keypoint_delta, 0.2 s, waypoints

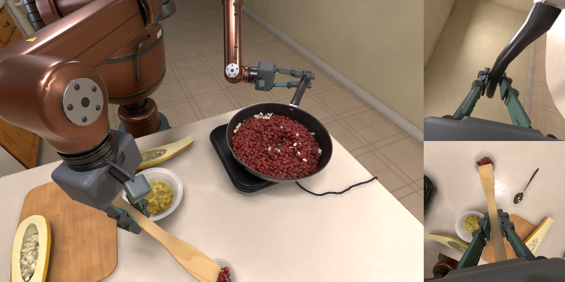R -145 404 167, 6 100 -6, -36 -4 -93, 18. L 341 477 708, 98 -1 -21, 2 100 2, 25. Camera 1548, -1 75 66, 100 1 0

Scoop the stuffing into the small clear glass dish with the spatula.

R526481488473501494485502527 L500499501500479498501528499
